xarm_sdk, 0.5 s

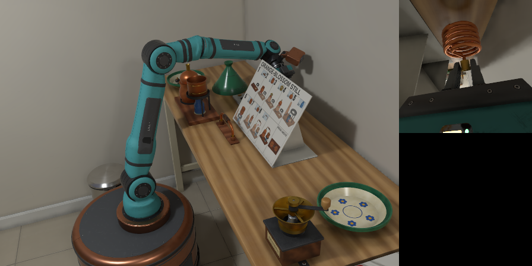R 806 61 109, 22 -73 -64, 96 29 -1, 22. Camera 235 -1487 872, 8 86 -50, 99 -14 -9
arm.set_servo_cartesian([805.8, 61.5, 109.4, -179.1, 50.1, 107.9])
arm.set_gripper_position(166)

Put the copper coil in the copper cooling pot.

arm.set_servo_cartesian([751.3, 162.2, 195.6, -179.2, 50.2, 120.9])
arm.set_gripper_position(72)
